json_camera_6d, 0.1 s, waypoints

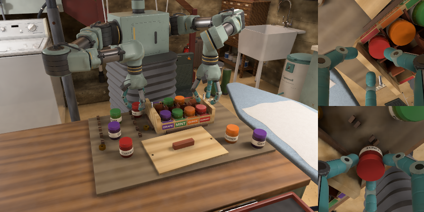R -97 -5 1026, 1 89 46, -54 -38 75, 42, tips 0 -30 146, 26 15 146, -23 14 147. L 193 -31 952, 1 88 47, -99 8 -14, 47, tips 0 32 146, 28 -16 147, -27 -16 146. Base. Camera 549, -1 -88 -47
{"right": {"position": [-0.097, -0.005, 1.026], "rotation": [-0.841, 0.258, -0.476, -0.541, -0.383, 0.748], "gripper": 0.042, "thumb": [0.000, -0.030, 0.146], "index": [0.026, 0.015, 0.146], "middle": [-0.023, 0.014, 0.147]}, "left": {"position": [0.193, -0.031, 0.952], "rotation": [0.158, 0.463, -0.872, -0.987, 0.083, -0.135], "gripper": 0.047, "thumb": [0.000, 0.032, 0.146], "index": [0.028, -0.016, 0.147], "middle": [-0.027, -0.016, 0.146]}, "base": [0.000, 0.000, 0.000]}

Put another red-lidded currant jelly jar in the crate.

{"right": {"position": [-0.097, -0.024, 1.016], "rotation": [-0.836, 0.266, -0.479, -0.548, -0.392, 0.738], "gripper": 0.024, "thumb": [0.000, -0.018, 0.142], "index": [0.012, 0.007, 0.140], "middle": [-0.010, 0.006, 0.140]}, "left": {"position": [0.226, -0.037, 0.931], "rotation": [0.392, 0.430, -0.813, -0.920, 0.193, -0.341], "gripper": 0.049, "thumb": [0.000, 0.032, 0.146], "index": [0.028, -0.016, 0.146], "middle": [-0.027, -0.016, 0.146]}, "base": [0.000, 0.000, 0.000]}
